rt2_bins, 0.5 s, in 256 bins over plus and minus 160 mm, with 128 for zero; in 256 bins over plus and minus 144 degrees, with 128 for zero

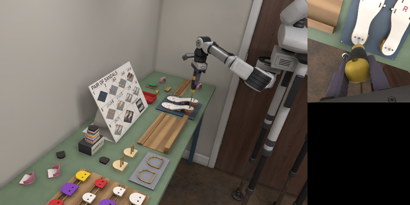R 600 154 220, 1 0 -100, 54 -84 0, 31. Base. Camera 374 1486 761, 29 -83 -47, -92 -38 11

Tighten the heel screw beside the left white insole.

0 128 128 132 128 128 131 205 128 128 128
